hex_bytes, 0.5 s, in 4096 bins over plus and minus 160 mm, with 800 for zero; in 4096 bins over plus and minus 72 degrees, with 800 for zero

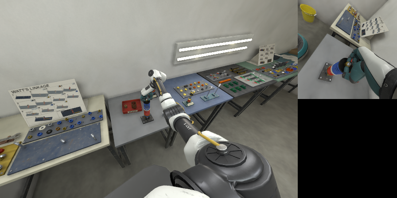R -19 561 575, 0 100 0, -97 0 -24, 6, tips 17 31 106, 18 61 108, 6 44 74, -10 40 66, -22 39 59. Base. Head -32 43. Camera 806, 0 68 73, 100 0 0

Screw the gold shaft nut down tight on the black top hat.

8057F080A802806D96FFF80786B7CB8137947B77FA7FC7D98018007E08068097E5800800800800800
